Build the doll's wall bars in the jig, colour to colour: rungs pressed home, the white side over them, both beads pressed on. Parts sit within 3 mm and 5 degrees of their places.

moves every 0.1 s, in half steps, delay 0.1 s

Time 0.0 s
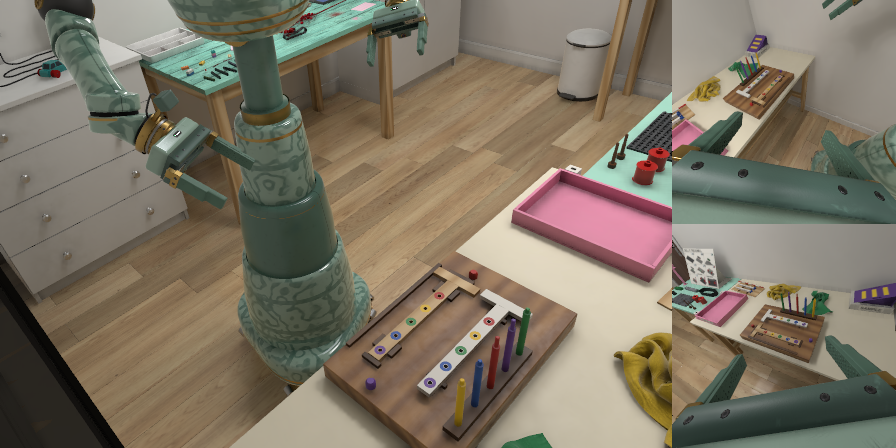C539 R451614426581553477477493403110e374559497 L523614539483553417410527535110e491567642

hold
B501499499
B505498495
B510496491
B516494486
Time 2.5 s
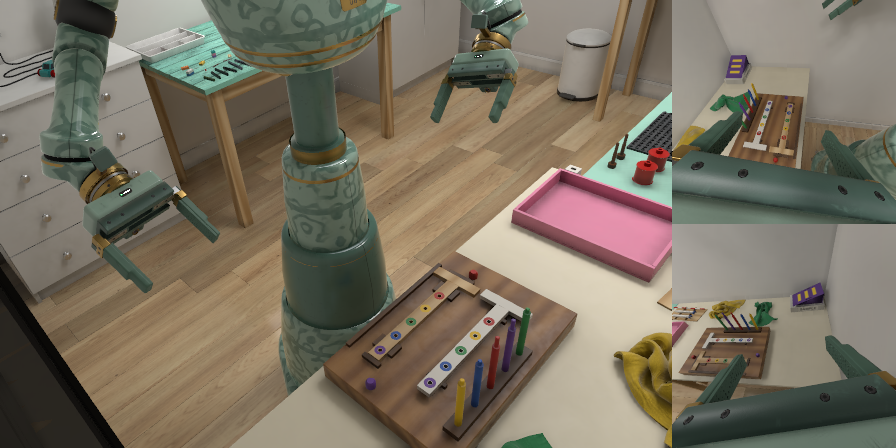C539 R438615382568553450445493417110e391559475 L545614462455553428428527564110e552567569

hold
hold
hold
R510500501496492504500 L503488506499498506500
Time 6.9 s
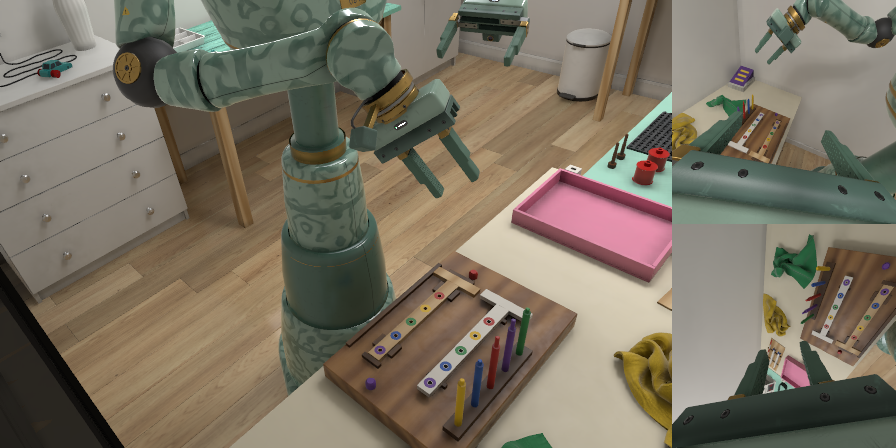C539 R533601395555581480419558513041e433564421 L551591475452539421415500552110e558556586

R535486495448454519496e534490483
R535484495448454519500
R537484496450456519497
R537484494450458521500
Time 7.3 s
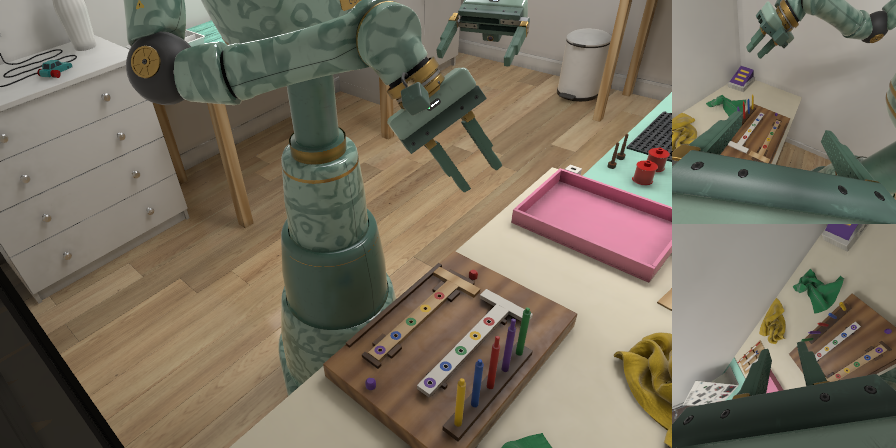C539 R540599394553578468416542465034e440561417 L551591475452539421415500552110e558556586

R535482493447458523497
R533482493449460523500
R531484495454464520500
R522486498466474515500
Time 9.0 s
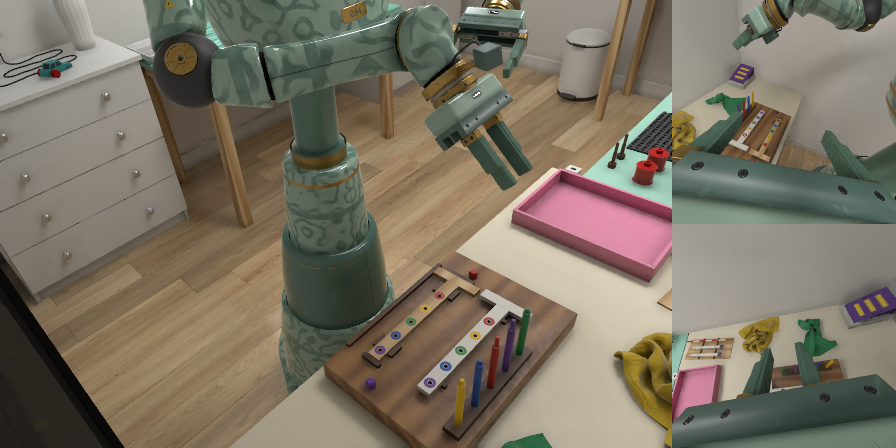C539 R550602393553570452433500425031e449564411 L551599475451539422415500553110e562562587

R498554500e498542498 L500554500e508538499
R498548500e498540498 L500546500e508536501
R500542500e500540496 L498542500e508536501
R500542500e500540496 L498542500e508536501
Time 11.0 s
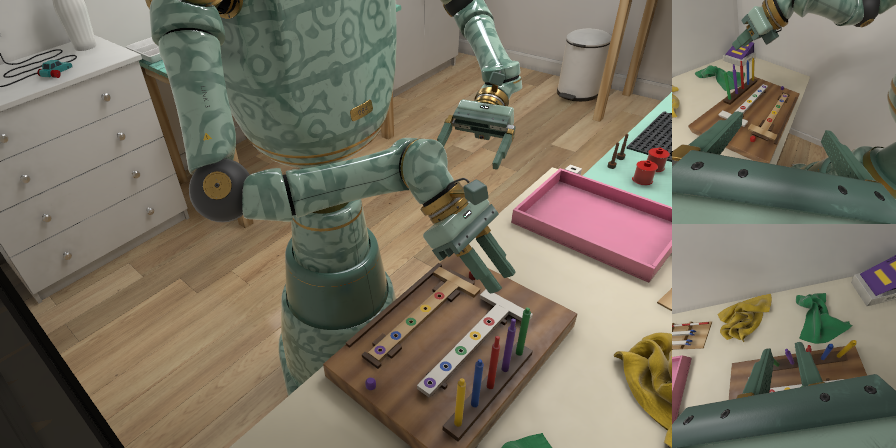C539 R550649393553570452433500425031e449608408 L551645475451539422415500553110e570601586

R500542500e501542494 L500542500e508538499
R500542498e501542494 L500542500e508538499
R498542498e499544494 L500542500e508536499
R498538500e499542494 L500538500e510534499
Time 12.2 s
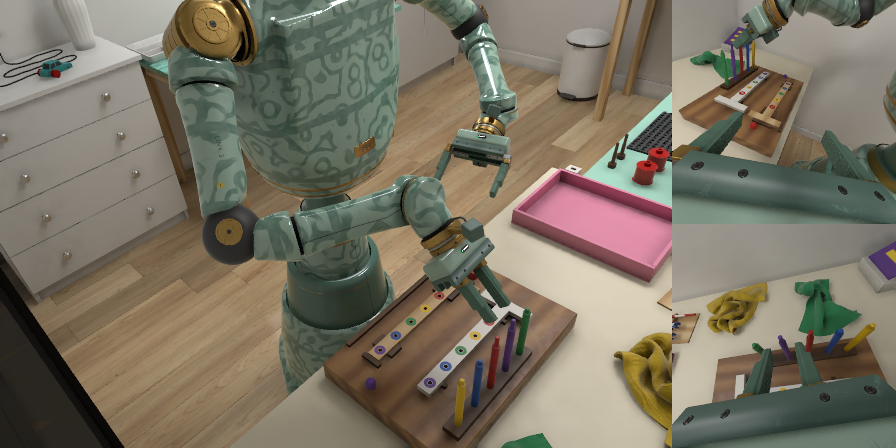C539 R550664393553570452433500426031e450623405 L551660475452539421415500552110e574614586

R500504498
R504512496
R511522493502498500497
R519536488502496500497
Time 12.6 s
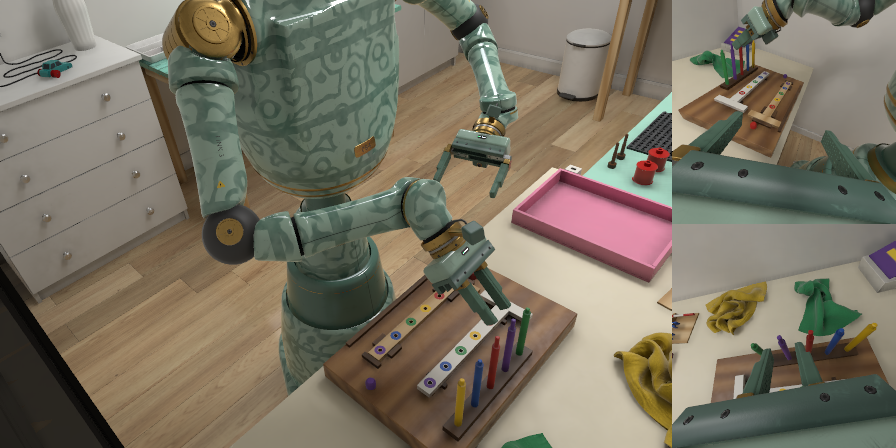C539 R550665392553570453433500425031e451623405 L551660475451539422415500553110e574614586

R526546480502496500500
R528548479
R526540480
R520528482
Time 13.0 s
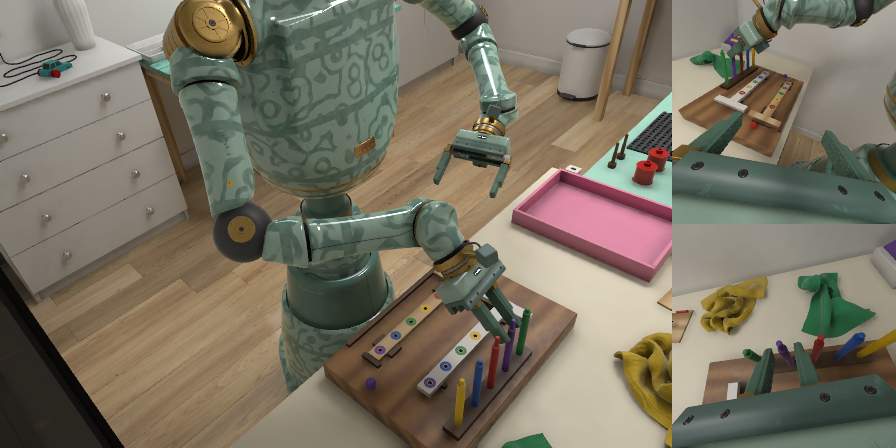C539 R556675388554571454435501424028e456623406 L551660475452539422415500552110e574614586

R513518487
R507510495
R504504498
hold
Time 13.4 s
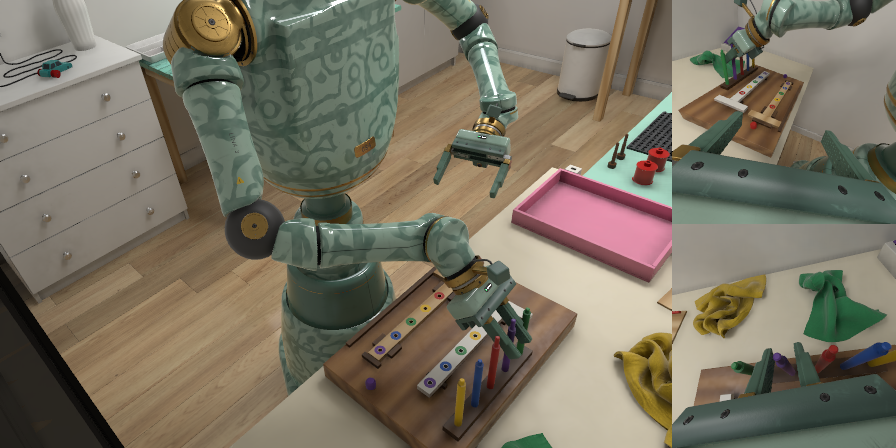C539 R558678386554571454435501424028e458623407 L551660475451539422415500553110e574614586

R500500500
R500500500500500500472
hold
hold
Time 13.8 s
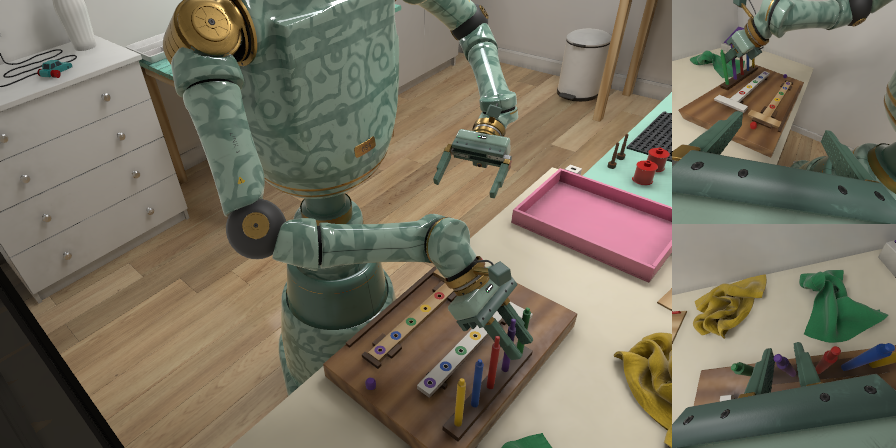C539 R559678386554571454435501424011e459623407 L551660475451539422415500553110e574614586

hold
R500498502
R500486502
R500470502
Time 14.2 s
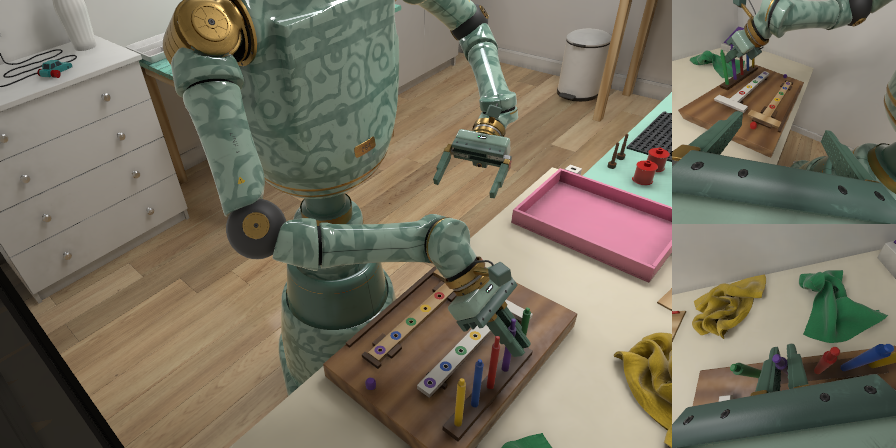C539 R558678386554571454435500424010e458623407 L551660475451539422415500553110e574614586

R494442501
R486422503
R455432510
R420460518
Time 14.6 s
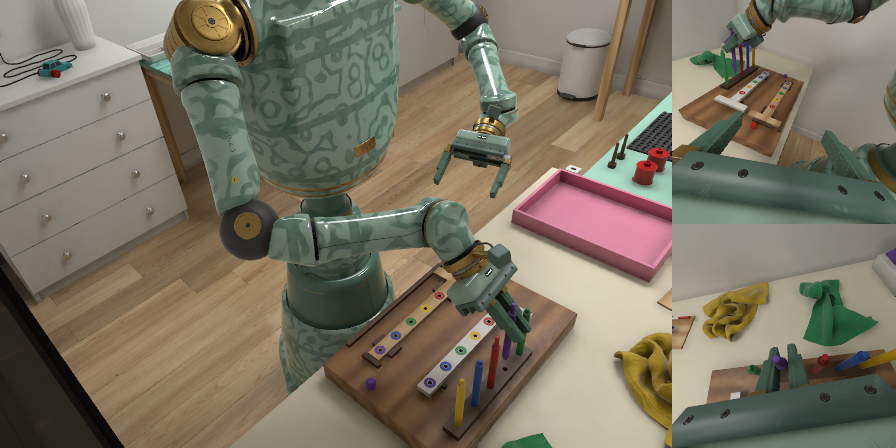C539 R557666386554571455435501424012e453620403 L551660475451539422415500553110e574614586

R397486524
R391498527
R389504527
R389506527
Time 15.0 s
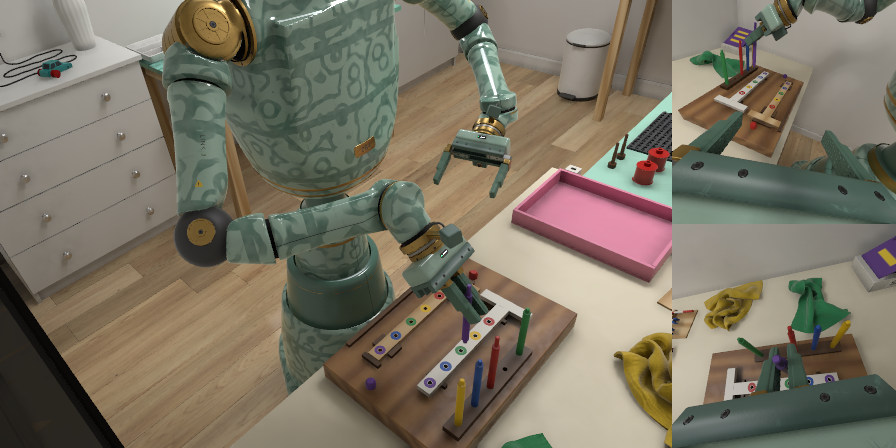C539 R536662391554571455435501424011e433619401 L551660475451539422415500553110e574614586

R389506527
R391508527
R407524523
R432544517
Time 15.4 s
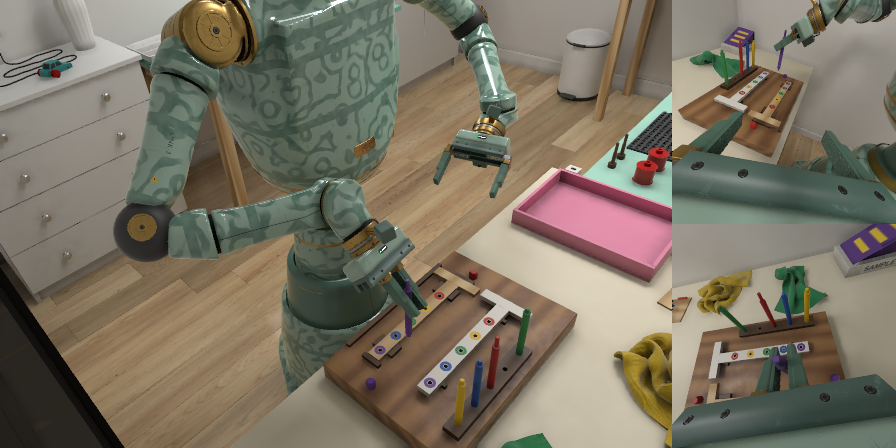C539 R513663397554571455435501424011e413613402 L551660475451539422415500553110e574614586

R461550510
R483544504
R496530502
R498518500
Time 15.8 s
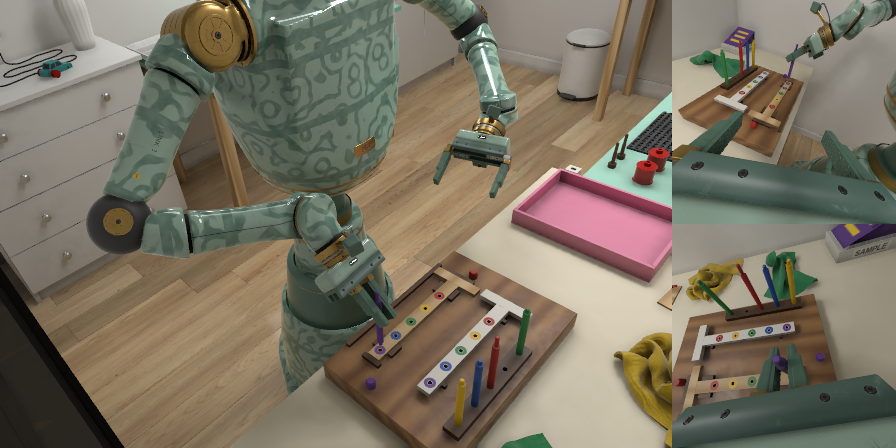C539 R506673399554571455435501424011e410614404 L551660475451539422415500553110e574614586

R500508500
R500504500
R500502500
hold
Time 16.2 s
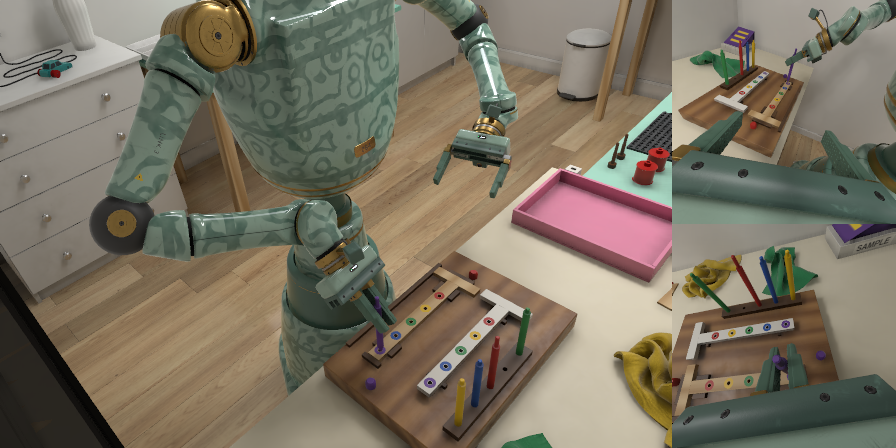C539 R506675399554571455435501424011e410614405 L551660475451539422415500553110e574614586

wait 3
R500498504
R497498508500500502500
R497500508
R500504504
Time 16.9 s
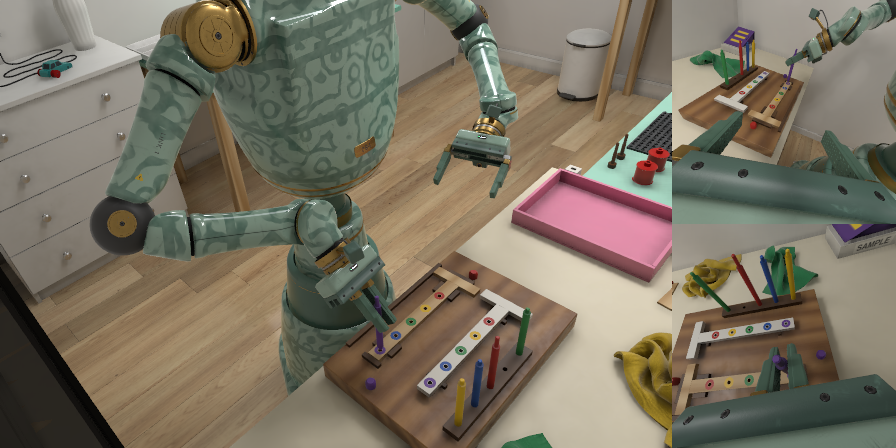C539 R506675400553572455435500424011e410615405 L551660475451539422415500553110e574614586

hold
hold
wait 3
R500500500
R500502500
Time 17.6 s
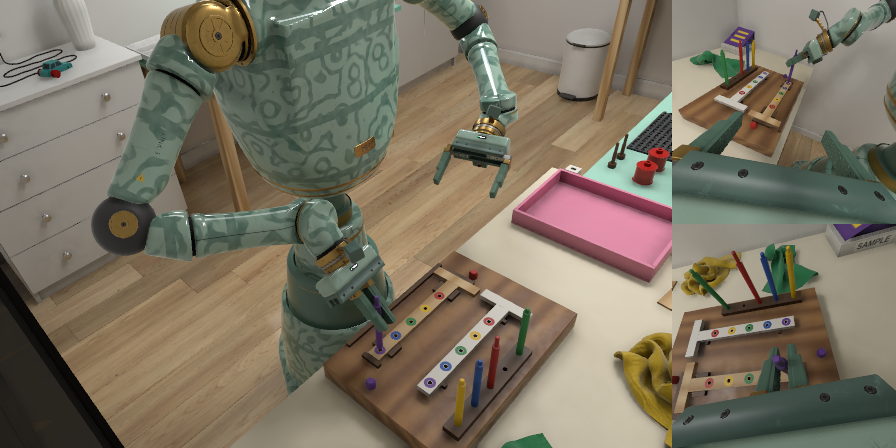C539 R506675400553572455435500424011e411615405 L551660475451539422415500553110e574614586

R500506500
R500508500
R500510500
R498512500
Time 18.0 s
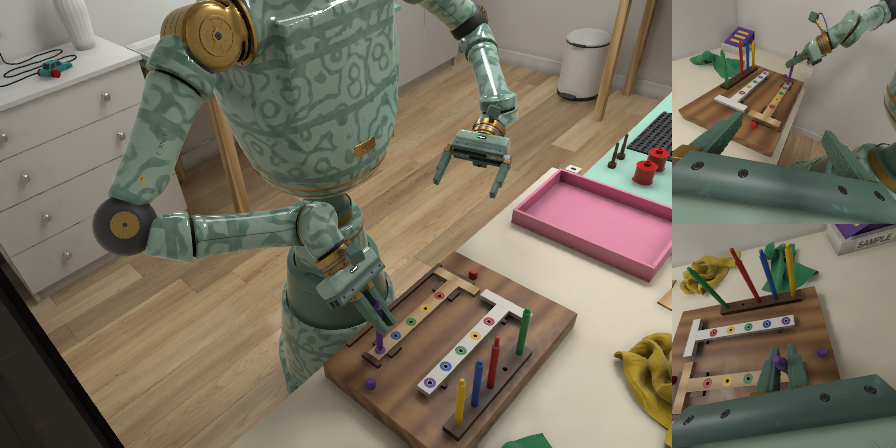C539 R506677400553572455435500424011e411615405 L551660475451539422415500553110e574614586

R498516500
R498524500
R498526500
R498530500
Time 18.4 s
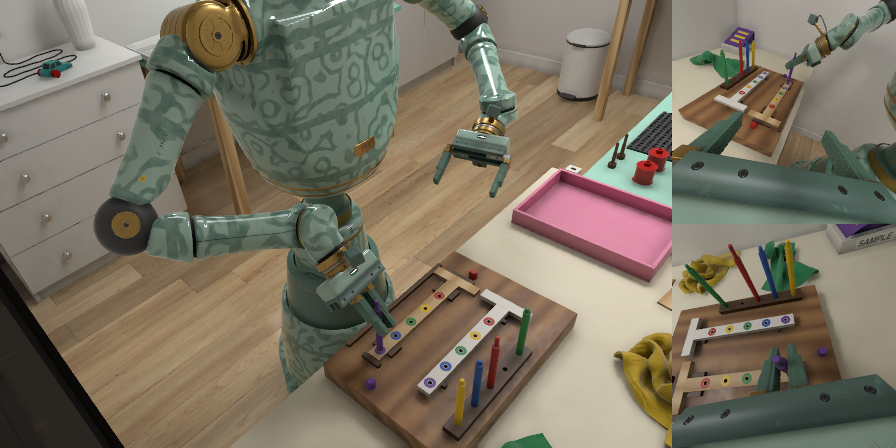C539 R506678400553571454435500424011e411616406 L551660475451539421415500553110e574614586

R498526498
hold
hold
hold
R498524498504500502500
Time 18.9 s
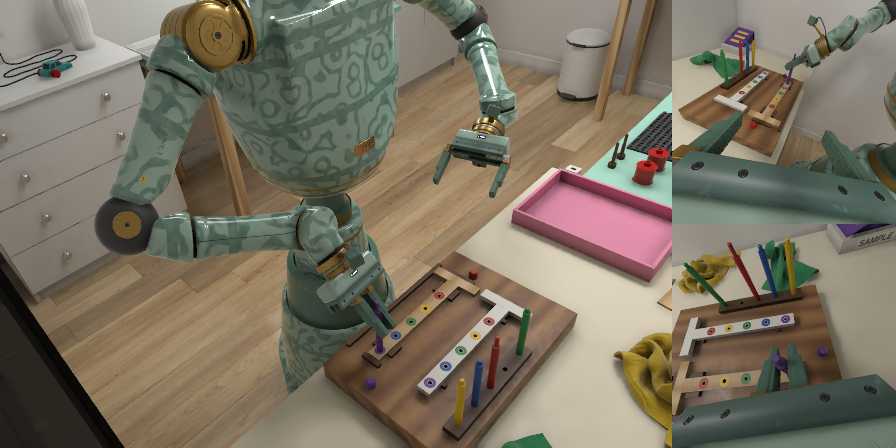C539 R506679400554571454435500424011e411616406 L551660475451538421415500553110e574614586

R498514498
R498502500502500502516
R498500500
hold
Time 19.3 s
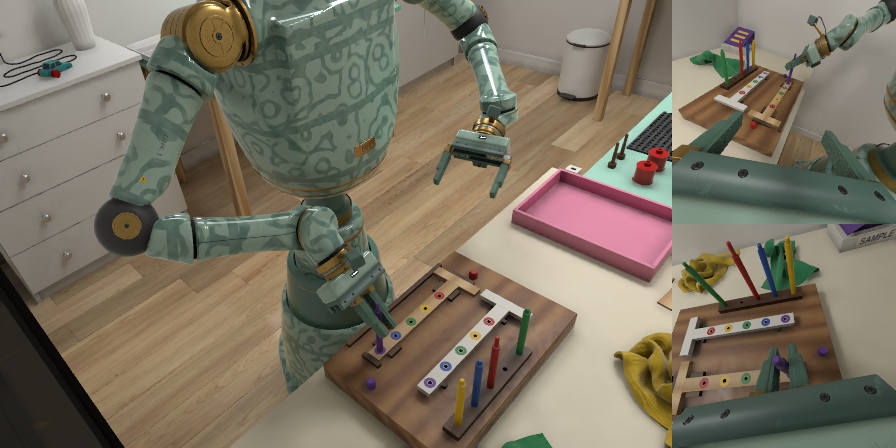C539 R506679400553572455435500424027e411616406 L551660475451539422415500553110e574614586

hold
R500496500
R500482500
R500464500
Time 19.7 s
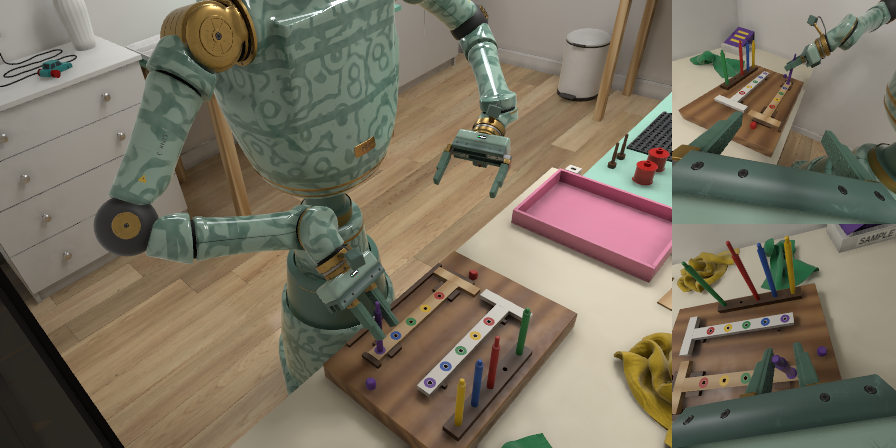C539 R506677400553572455435500424027e411615405 L551660475451539422415500553110e574614586

R504436496
R513418489
R541432470500502500500
R569458451500502500503
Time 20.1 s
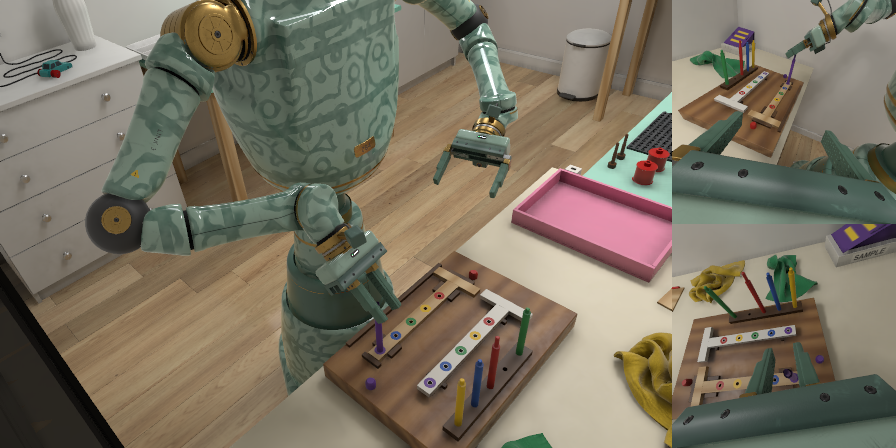C539 R510664397553572455435500424027e412612401 L551660475452539422415500553110e574614586

R587484436500504500500
R589500434
R581516438500502498500
R570528443
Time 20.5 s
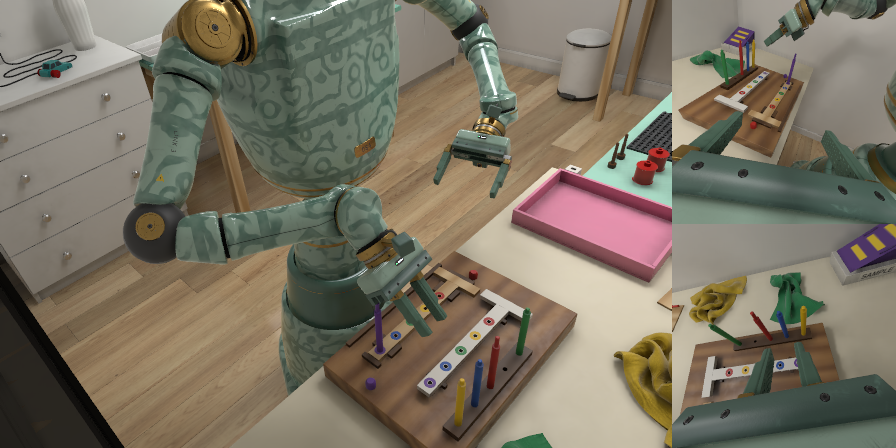C539 R528663383552572454433500426030e428615399 L551660475452539422415500552110e574614586

R548532459
R529526475
R511516487
hold
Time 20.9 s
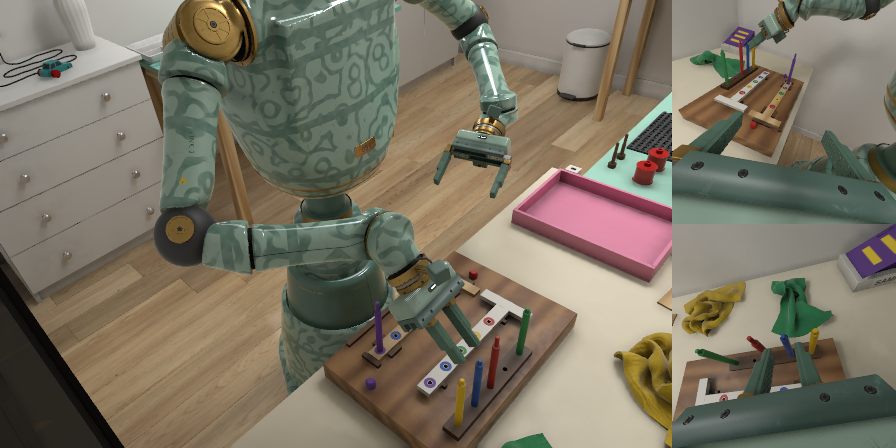C539 R535668377552572454433501426030e435617399 L551660475451539422415500553110e574614586

R500502500
R500502500
hold
hold
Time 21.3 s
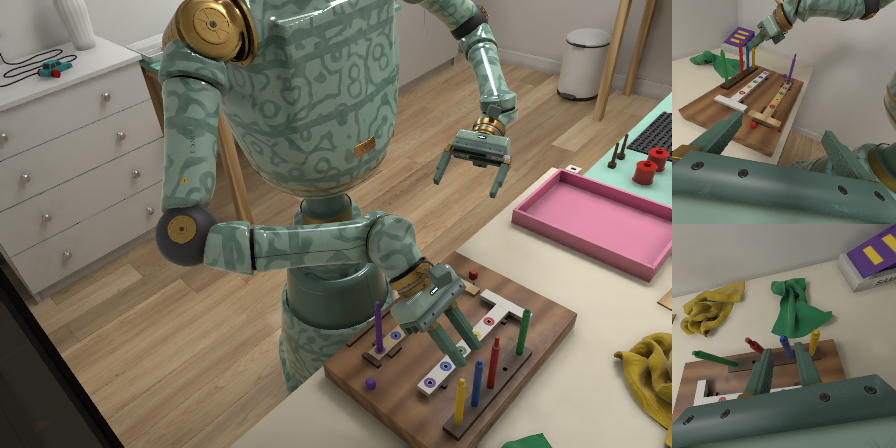C539 R535669377552572454433501426030e435617399 L551660475451539422415500553110e574614586

hold
R505508494
R514518485
R522530476500502502500
R527536472
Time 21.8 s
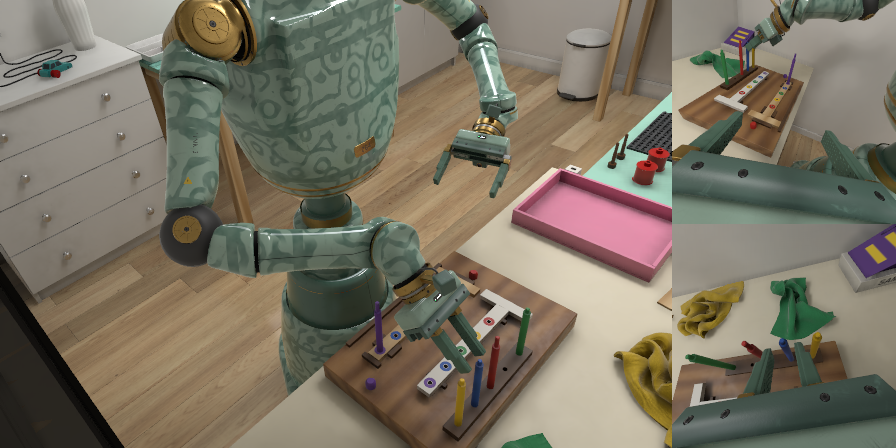C539 R538672374552572453433500426030e439618399 L551660475452539422415500553110e574614586

R524534476500500500500
R518526484
R509514489
R505506494
